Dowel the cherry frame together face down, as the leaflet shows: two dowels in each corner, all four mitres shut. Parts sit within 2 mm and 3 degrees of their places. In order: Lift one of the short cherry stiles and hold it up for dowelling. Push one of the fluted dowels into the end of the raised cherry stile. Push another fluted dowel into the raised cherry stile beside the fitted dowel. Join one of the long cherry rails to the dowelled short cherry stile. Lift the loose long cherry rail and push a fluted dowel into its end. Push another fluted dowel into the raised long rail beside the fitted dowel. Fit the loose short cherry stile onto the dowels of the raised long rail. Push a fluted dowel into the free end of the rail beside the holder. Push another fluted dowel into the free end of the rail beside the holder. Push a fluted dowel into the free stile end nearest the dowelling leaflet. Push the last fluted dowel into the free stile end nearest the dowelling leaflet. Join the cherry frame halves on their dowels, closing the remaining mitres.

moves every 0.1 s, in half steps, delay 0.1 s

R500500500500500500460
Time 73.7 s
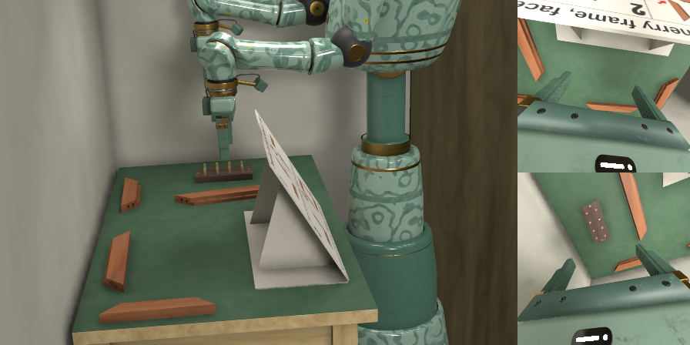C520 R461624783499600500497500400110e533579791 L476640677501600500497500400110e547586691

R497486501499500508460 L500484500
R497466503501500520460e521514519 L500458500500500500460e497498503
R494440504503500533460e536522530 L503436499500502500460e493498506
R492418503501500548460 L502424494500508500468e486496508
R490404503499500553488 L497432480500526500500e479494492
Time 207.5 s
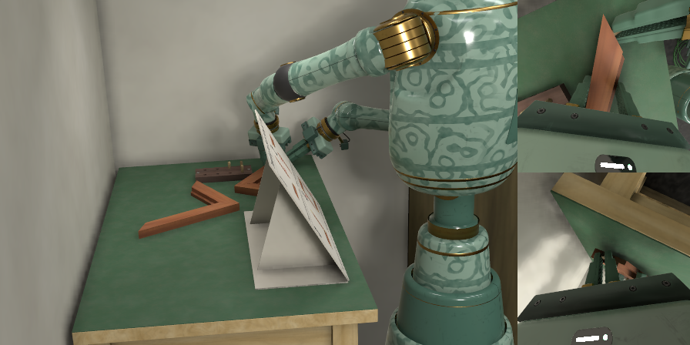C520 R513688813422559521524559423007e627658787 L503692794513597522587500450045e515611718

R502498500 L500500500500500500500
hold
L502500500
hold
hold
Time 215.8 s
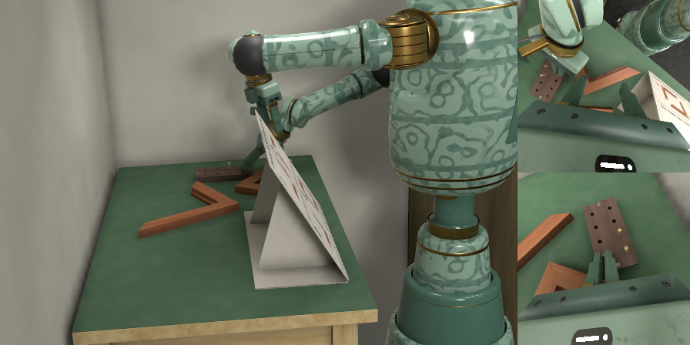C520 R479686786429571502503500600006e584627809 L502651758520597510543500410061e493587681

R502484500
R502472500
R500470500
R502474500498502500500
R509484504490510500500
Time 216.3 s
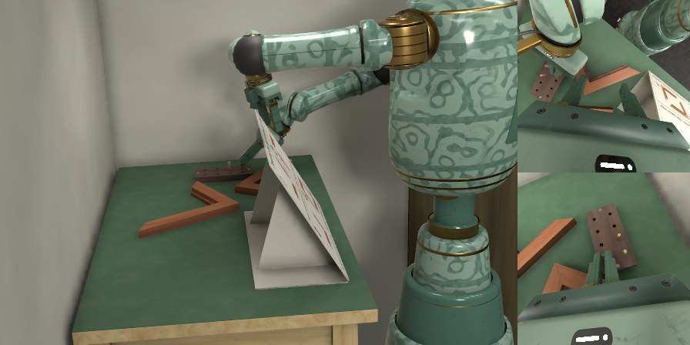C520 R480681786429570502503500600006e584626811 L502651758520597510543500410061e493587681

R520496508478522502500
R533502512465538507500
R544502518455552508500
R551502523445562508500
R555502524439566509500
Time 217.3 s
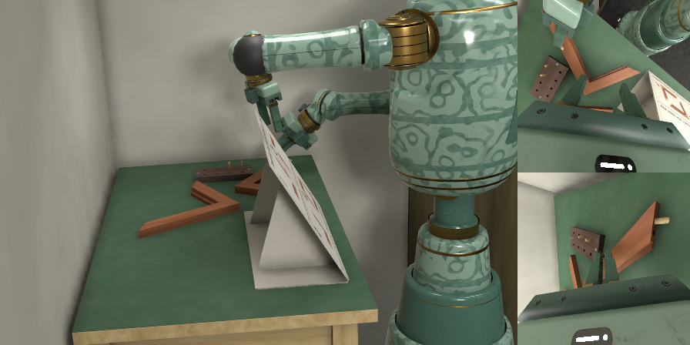C520 R500680795425566510564568536006e610646810 L502651758520597510543500410062e493587681

R531502513467536508500 L501532538500482500500
R540502517456544512500 L504552562500470500500
R549502521444554517500 L503568579500462500500
R555504524438562518500 L502576587500458502500
R555504524436562518500 L502576589502458502500
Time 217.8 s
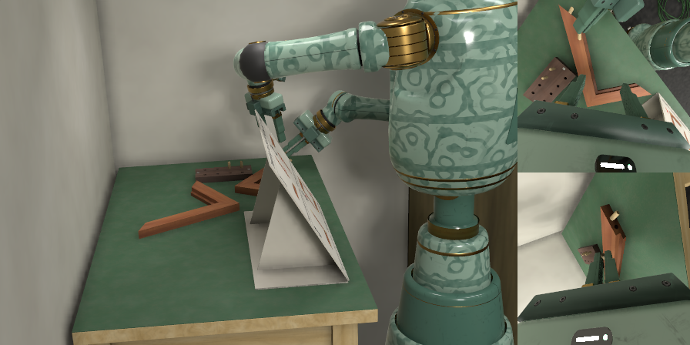C520 R511681800423562514559578478006e623653802 L502664773518597514563499423064e496593692

R551502523442556517500 L504574587502458502500
R546502518450548515500 L503570581502460502500
R533502514463536511500 L502554563502470502500
R522502508477524506500 L502536542502480502500
R511500502489512504500 L500516520503488504500
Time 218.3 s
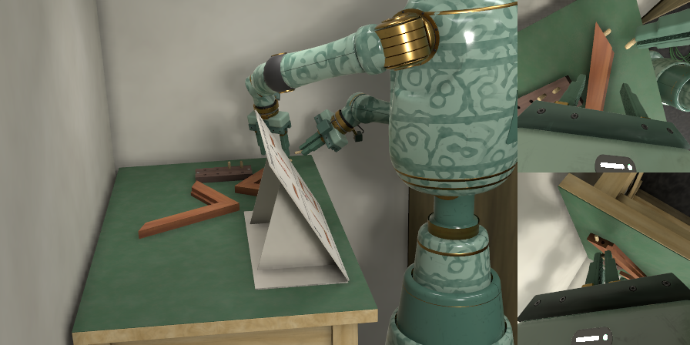C520 R523682805422560520527560425006e637659787 L503681792513597518585499447064e509604714

L499504506
R500500500500500500500
L498500500500500500500
hold
R500498498
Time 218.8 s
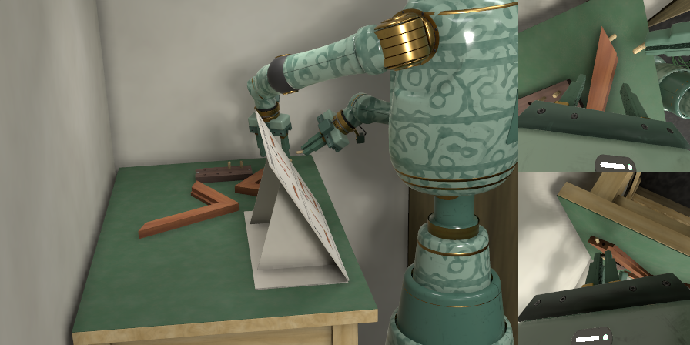C520 R524682805422560521524558422006e638659784 L503683794511597520587500450064e511606716

hold
hold
hold
hold
L500520498
L500542498
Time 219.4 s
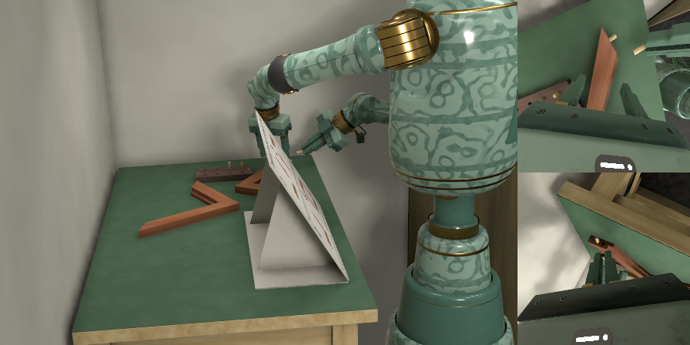C520 R524682805422560521524558422006e637659784 L503683794511597520587500450064e512606716

L500548500
L500542500
L500524500
L500508500
hold
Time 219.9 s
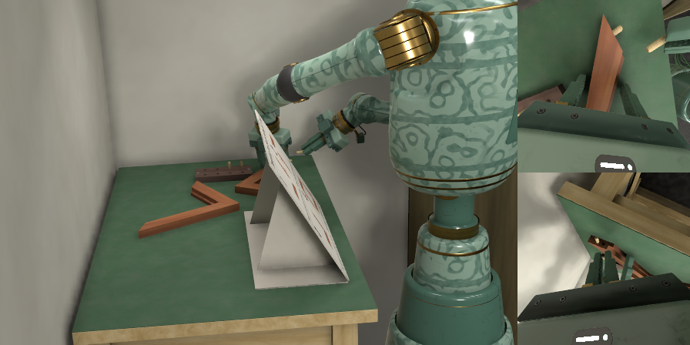C520 R524682805422560520524558422006e637659784 L503693794512597520587500450064e517612719

hold
hold
hold
L500498500500500500460
L500498500500500500460
L502498500500500500460
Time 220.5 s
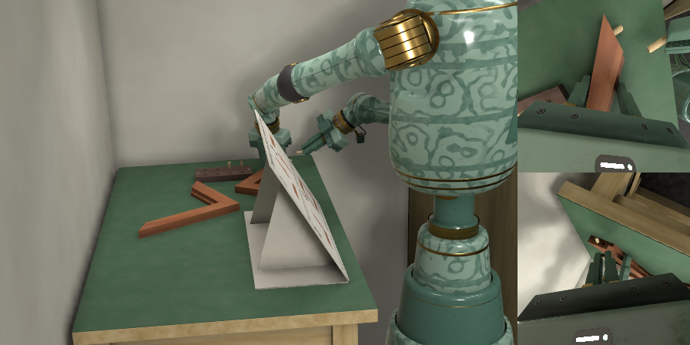C520 R524682805422560521524558422006e637659784 L503693794512597520587500450045e517612719

L502500500500500500490
L500500500500500500490
L500498500500500500490
hold
hold
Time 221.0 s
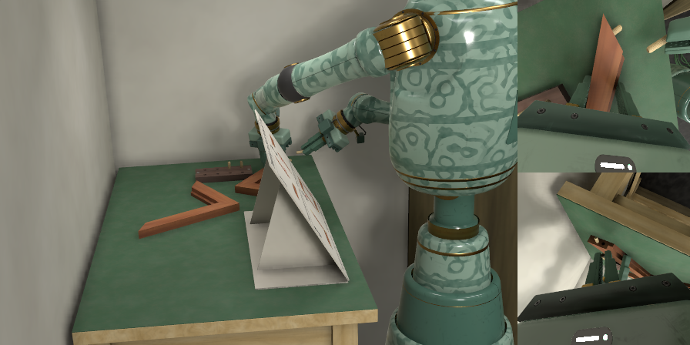C520 R524682805422560521524558422006e637659784 L503693794512597520587500450045e517612720

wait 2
L502496498
R500498500 L502494498502500500500
R500498498 L500492500504500499500
L500490500504500497500
hold
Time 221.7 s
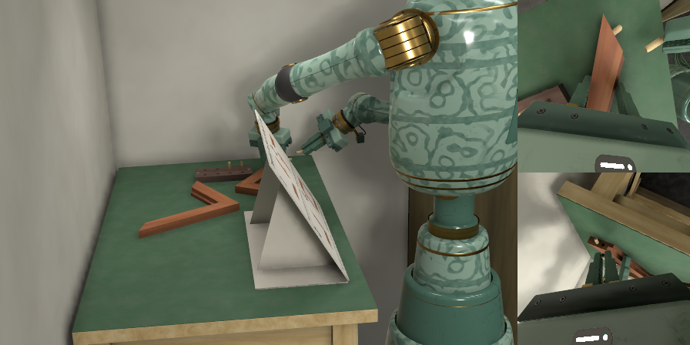C520 R523681805422560520524558422006e637659784 L503692794512597522587500450045e515612718

hold
L500498498
hold
hold
hold
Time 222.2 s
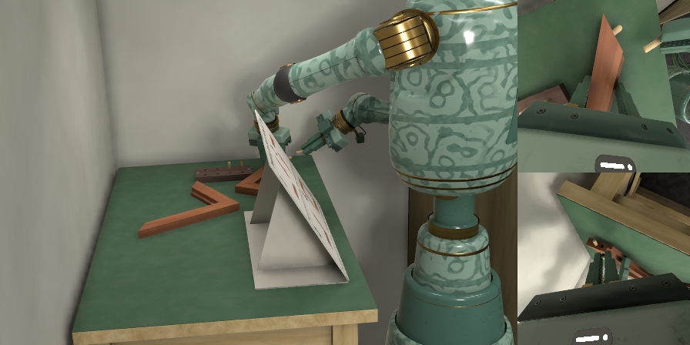C520 R523681805422560520524558422006e637659784 L503692794513597522587500450045e515612717

L500498500
hold
hold
R492516514
R484530525
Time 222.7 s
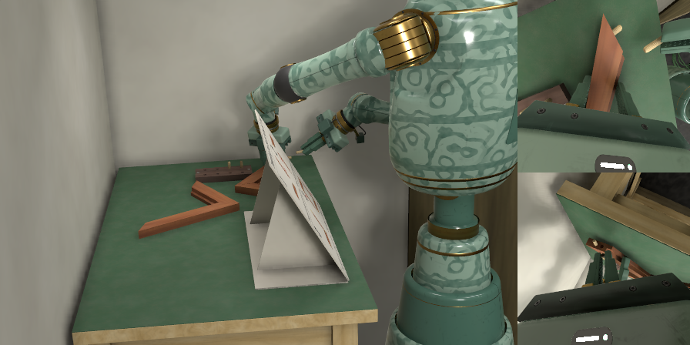C520 R523682805422560520524558422006e637659785 L503692794513597522587500450045e515612717

R482530526
R485524517
R491512508
hold
hold
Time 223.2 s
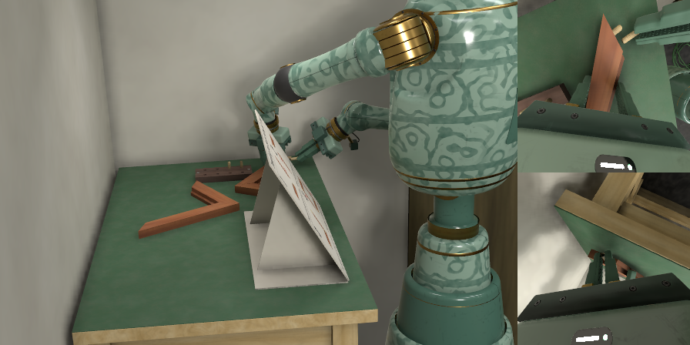C520 R519688810422560521524558422007e634659788 L503692794513597522587500450045e515612717

hold
hold
hold
R498500500
R494500499
R491498498
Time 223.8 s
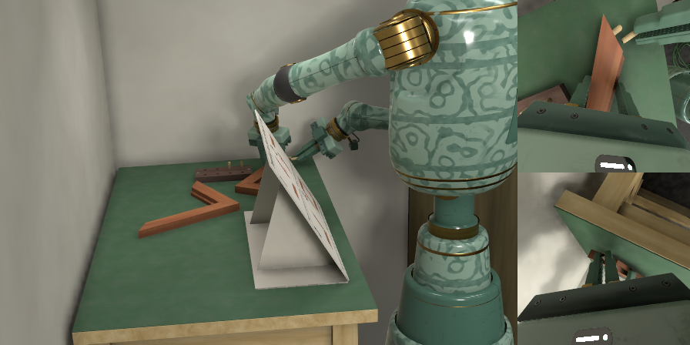C520 R519688810422560521524558422007e634659788 L503692794513597522587500450045e515612717

R493496497
R493498497
hold
R496500499
R493500497
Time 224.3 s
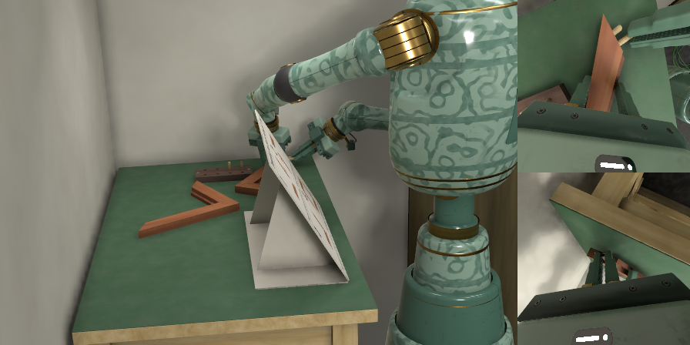C520 R517688810422560521524558422007e632658788 L503692794513597522587500450045e515612717

R493500497
R493498497
R491498498
R491498496
R491500496
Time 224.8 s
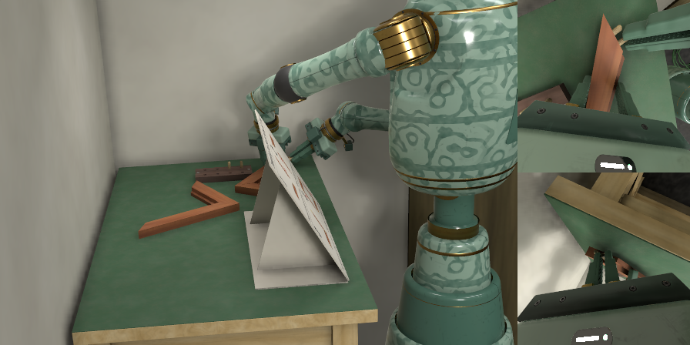C520 R515688809422560521524558422007e630658787 L503692794513597522587500450045e515612717

R491500498
R493498497
hold
R498498498500500500500
hold
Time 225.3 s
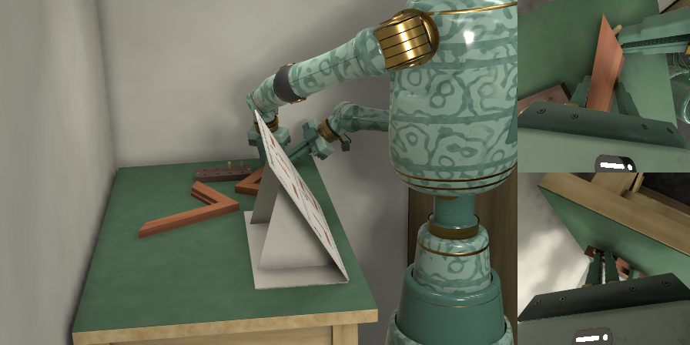C520 R513688809423560521524558422007e628658787 L503692794513597522587500451045e515612717

hold
R500498498500500500510
R500498498500500500507
hold
hold
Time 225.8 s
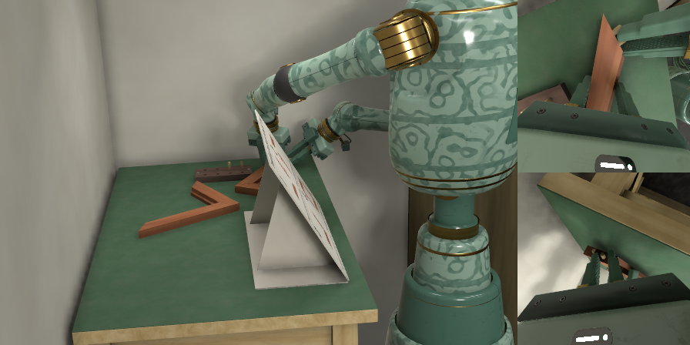C520 R513688809423560521524558422014e627658787 L503692794513597522587500451045e515612717

hold
hold
R514490497
R529480494
R533474490
R524474489
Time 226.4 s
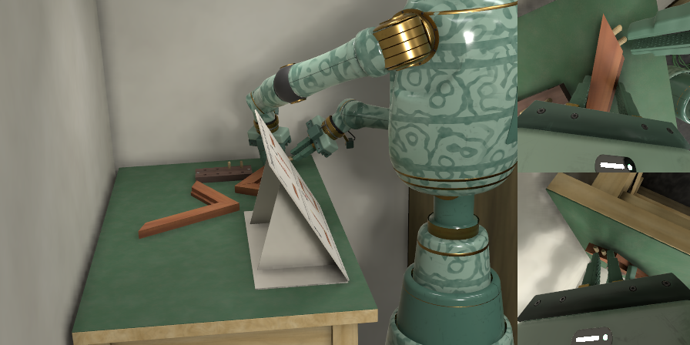C520 R517686808423560521524558422014e630659786 L503692794513597522587500450045e515612717

R513484493 L500502498498500502500
L500504498496500503500
L500504500494500503500
R500498498 L500504502
R500498498 L500502500498500502500
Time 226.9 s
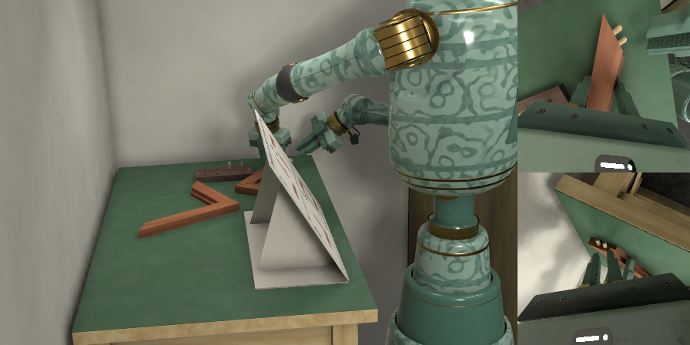C520 R519683807423560521524558422014e633659785 L503693794512597520587500450045e516612719

hold
hold
hold
L502500500500500500516
hold
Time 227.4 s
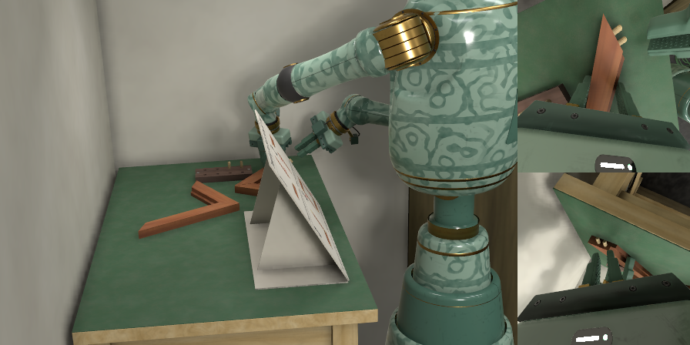C520 R519683807423560521524558422014e633659785 L503693794511597520587500450045e517612719

hold
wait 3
E491499
E467497
E436494
E412492
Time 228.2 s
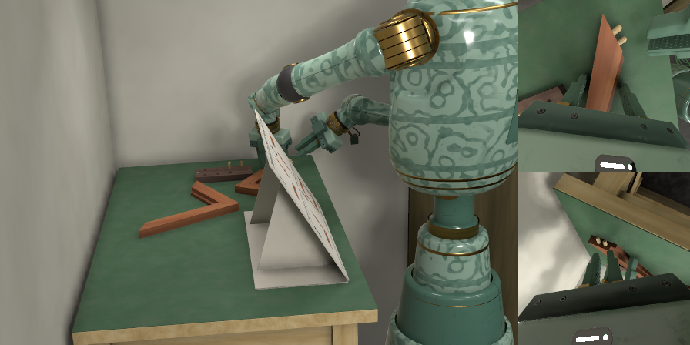C520 R519683806423560521524558422014e633659785 L503693794511597520587500450061e517612719

E406492
E423493
hold
hold
hold
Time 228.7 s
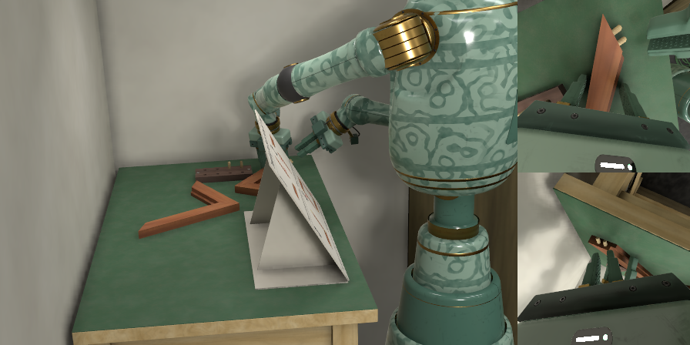C520 R519683807423560521524558422014e633659785 L503693794511597520587500450061e517612719

hold
hold
hold
hold
L502482499e488482497
Re499502493 L502466499e478472492
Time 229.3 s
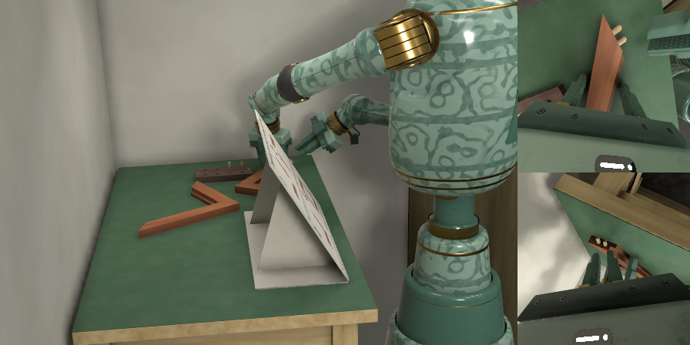C520 R519683807423560521524558422014e633659785 L503692794511597520587500450061e516611719

L499460498
L500466497500502500503
L498476491498514501500
L498484484497530502500
L495484474497552502500
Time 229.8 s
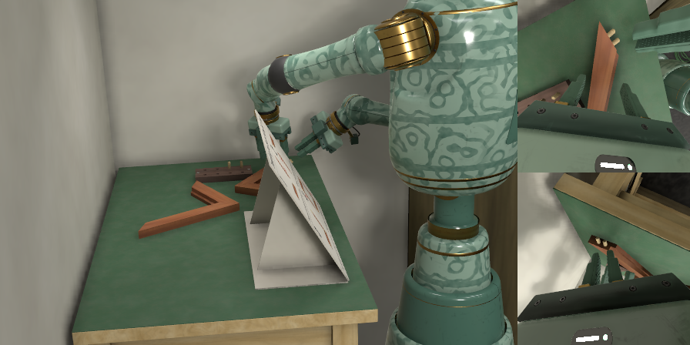C520 R519683807423560521524558422014e633659784 L503685793511598518583501444064e512606717

L493480465497568502500
L492478458495582504500
L491474453497590502500
L490472452496592501500
L489472450497592500500
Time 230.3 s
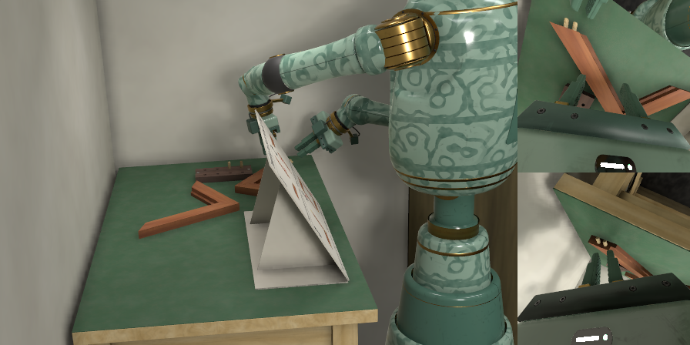C520 R519683807423560521524558422014e633659784 L500679782517598505526501403064e508605712

L490472452496592498500
L490474452496592498500
L491476456496584495500e490486490
L490480462496570495500
L493484472496552495500
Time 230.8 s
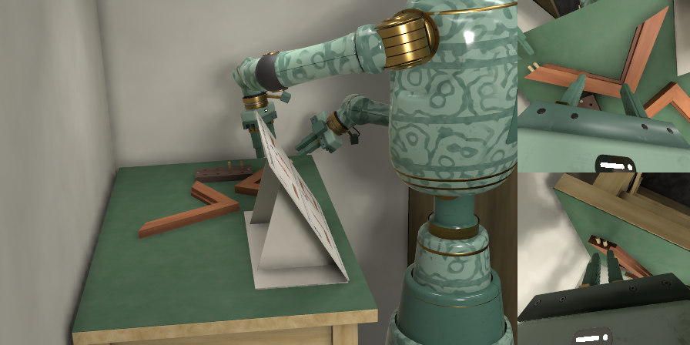C520 R519683807423560521524558422014e633659784 L497671769516598488442500418064e504602707

L496490482498534497500
L498494491499516498500
hold
hold
hold
B499498505
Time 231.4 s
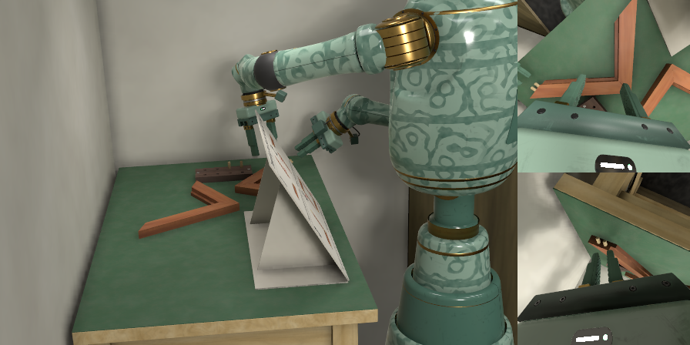C520 R519683807423560521524558422014e633659784 L497670767516597484430500429064e504601707

B495492518
B491484536
B487477551
B485473558
B485473558
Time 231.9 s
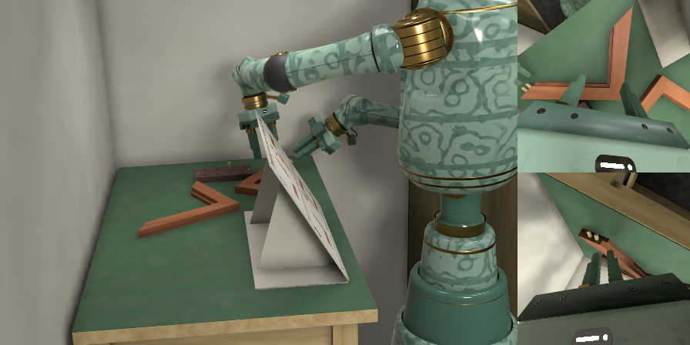C520 R517683800421560513532558425014e633659789 L498670759518597486437500422064e512601700

B487477551
B491483538
B495491519
hold
hold
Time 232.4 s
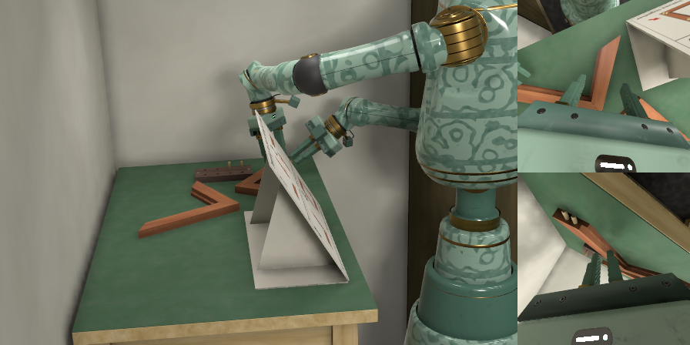C520 R516683791420560501543558431014e631659798 L504670747519597489450500413064e526601690

hold
hold
R500498500488508499509 L500526500
R500494500473520499500 L500552500
R499492498455532498500 L502558499
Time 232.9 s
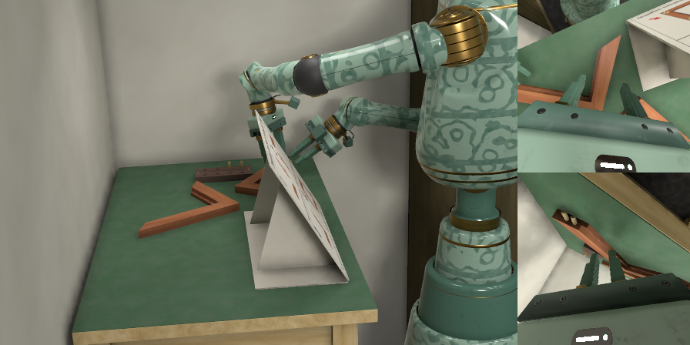C520 R516683791420560500542556428022e631659797 L504672747520597489450500413064e526602691

R499490498443542494500 L502550499
R499488498433548492500e485500441 L499530498
R497488499427554493500e485498465 L500508500
R496488500425556493500e485498491
R496486500424556492500e487498499
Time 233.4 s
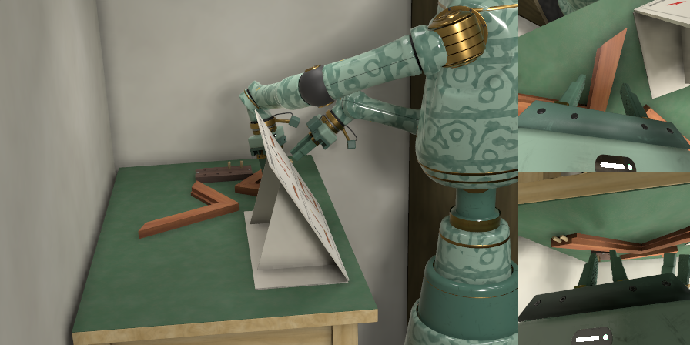C520 R515680790423564497508505400023e628659784 L504683746520597489450500413064e529608693

R496488500429554492500e485498500
R495488498435550491500e487498506
R495492498447540493500e489498505
R496494500458532494500e491498504
R496496500463528495500e491498500
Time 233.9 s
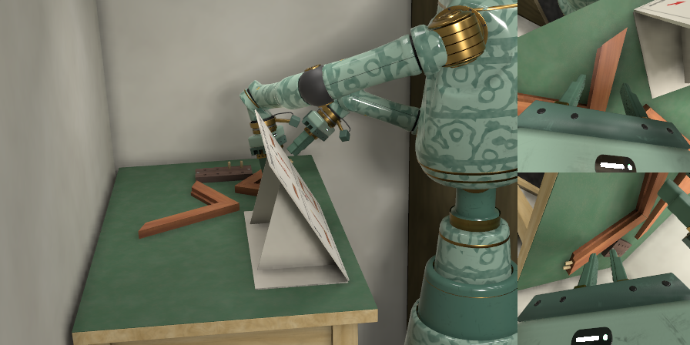C520 R514677790425566492462448423023e625659784 L503682746519597489450500413064e529608693

R496494502462530493500e488498499
R492494501452540490500e485498500
R489494500441548489500e481498506
R487494501441548489500e481496506
R487494501449542489500e481496502
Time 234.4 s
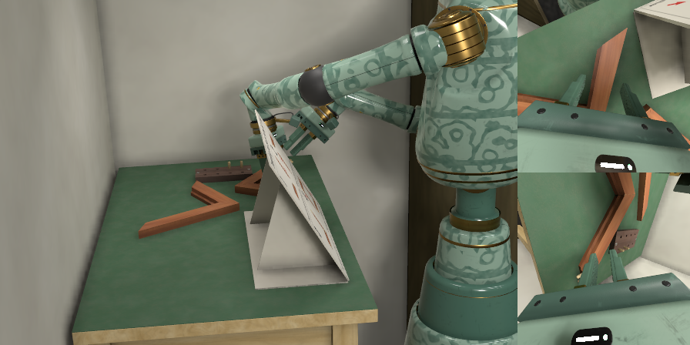C520 R512676790427567488438427469023e621658785 L504683746519597489450500413064e529608693

R489496500461534491500e483496501
R489498500466528493500e486496502
R487496501461532491500e481494502
R484496503453538488500e476492500
R479496503452542486500e472492506
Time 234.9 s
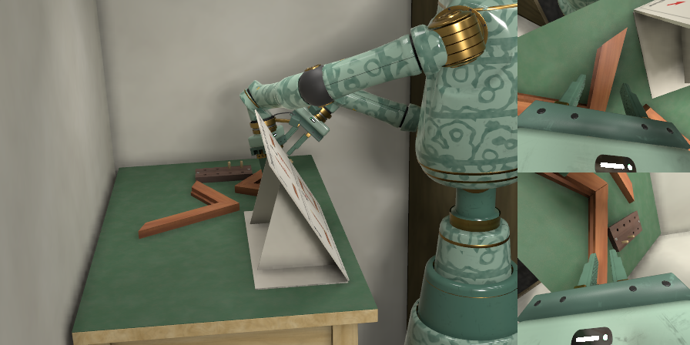C520 R508675791428568485430432522023e616657785 L504682746519597489450500413064e529608693

R477498503455540487500e471492499
R479498503463532490500e475492498
R481498502470528491500e477492503
R474500505467532488500e470488500
R466500506461536486500e460482498
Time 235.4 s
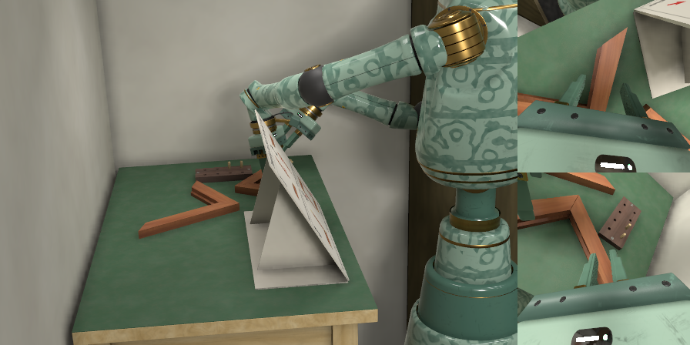C520 R502675792430569481439457566023e609655785 L504683746519597489450500413064e529608693

R461502506464532487500
R459504507470528491500
R444510507473526492500
R428516510474526490500
R433516512479520492500 L500500500
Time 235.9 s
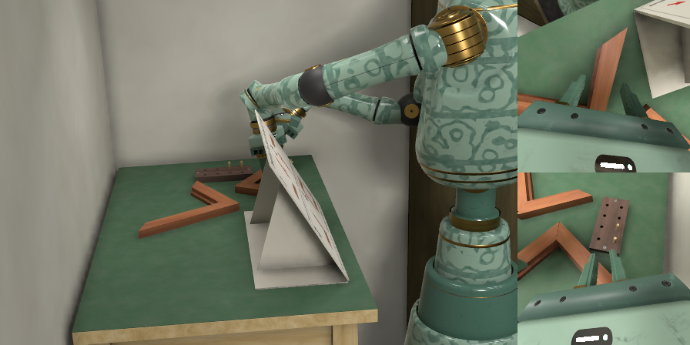C520 R490676794432570479459488590023e596648785 L504682746519597489450500413064e529608693

R450512511489512496500
R475506507496506500500
R493500503
hold
hold
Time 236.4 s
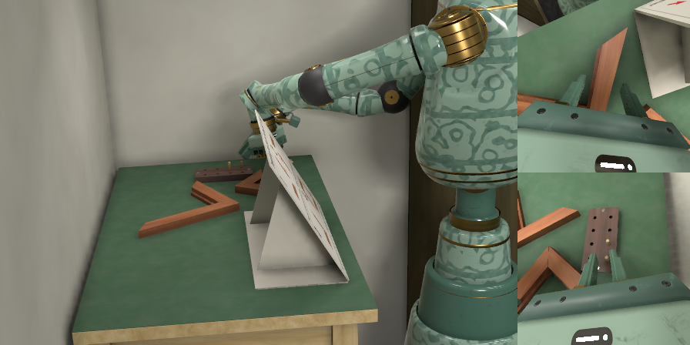C520 R479679796433571477469501595023e586641788 L504683746519597489450500413064e529608693

hold
hold
hold
R499500498
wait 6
R498512501 L503520501
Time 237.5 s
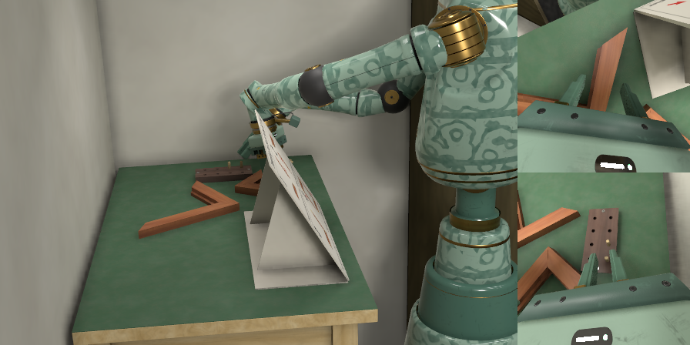C520 R479679796433570478469500595023e586641788 L504683746519597489450500413064e529608693

R497526503 L503542501
R497528503 L501548502
R500524500 L501542502
R502514499 L500524500
hold
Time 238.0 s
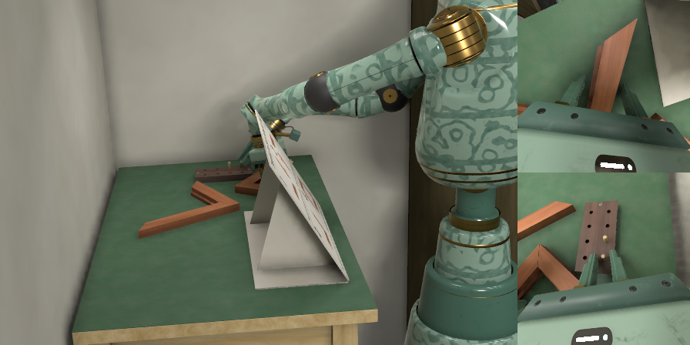C520 R478686796433571478469500595023e585640790 L504693747520597489450500413064e532613698

hold
R500498500 L502500499
hold
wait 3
R500498500499500498500
R499498498499500498478 L500498500500498500460
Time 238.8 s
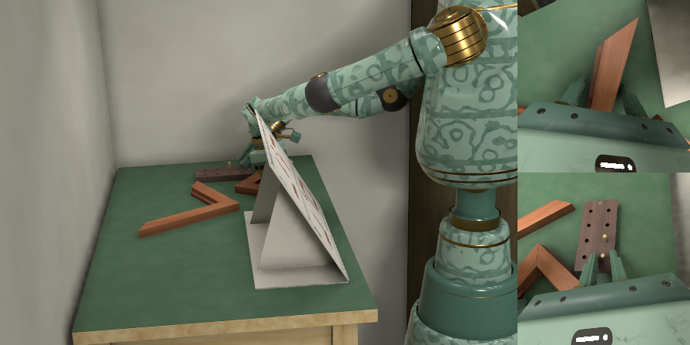C520 R478686796433571478469500595023e585640790 L504693747520597489450500413064e533614698

L500498500500498500460
L500498500500500500460
L500500500500500500490
L502500499500500500490
L502500499500500500490
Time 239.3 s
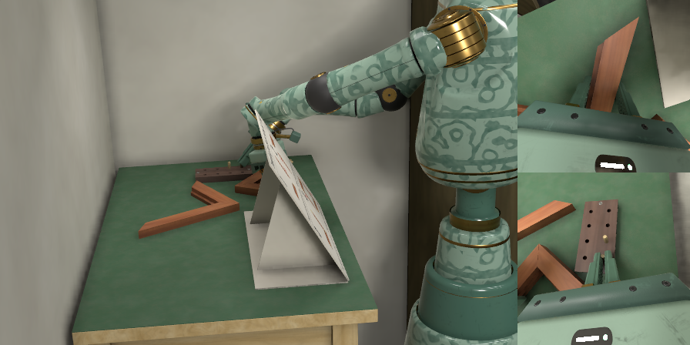C520 R478686796433571478469500595007e585639790 L504693747520597489451500413044e533614698

hold
hold
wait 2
R502486499 L500496500499500498500
R500472500 L500494500498500496500
R500468500 L502492499498500495500
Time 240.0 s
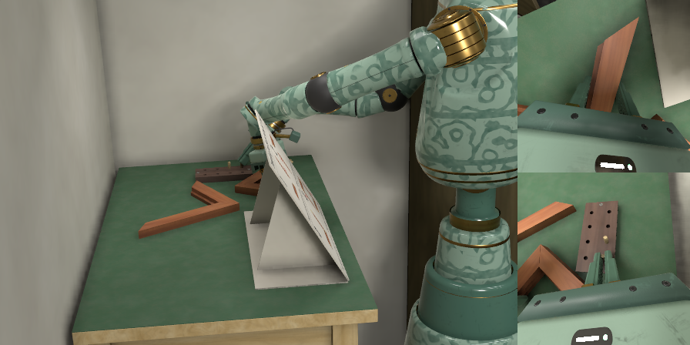C520 R478684796433571478469501595007e585640790 L504693747521597488451500413044e533614699

R506472499503498501500 L503492501498500495500
R530482498504496500500
R556490493505490502500e549540487 L500498500
R585492485511482506500e576554484
R601492477517476508500e593558488
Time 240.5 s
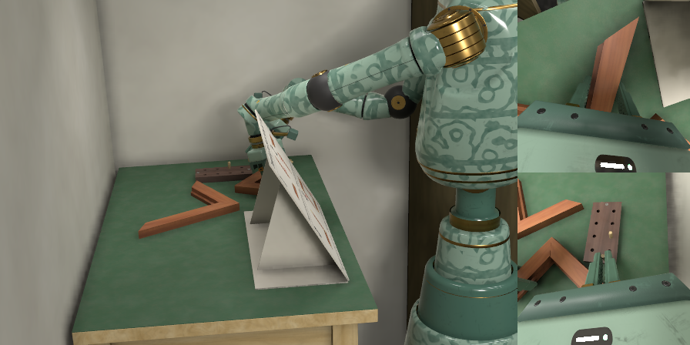C520 R486679795433571477464496593007e590644787 L504692747523596487451500413044e534613701

R592494471517472508500e585546494
R572498466517470508500e567532499
R564500461523462512500
R563500455529456516500
R553500457529458516500
